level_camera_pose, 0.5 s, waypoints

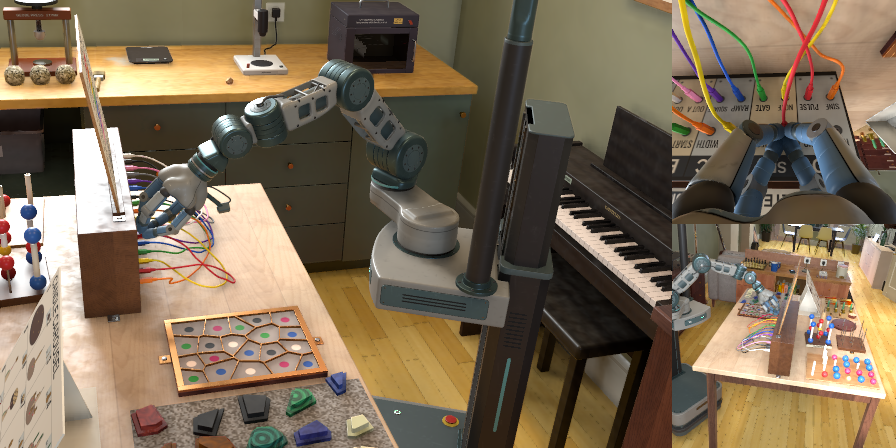R -341 783 1470, -66 73 -17, -32 -48 -82, 0, tips 0 -10 159, 13 0 159, 0 7 157, -9 0 158. Base. Camera 925, 3 45 89, 100 -7 0
R415696618434573483468452418000t500500500i500500500m500500500r500500500 B500500500

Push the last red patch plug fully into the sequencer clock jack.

R415695618432572482469450419000t500511490i479500483m500484485r519500484
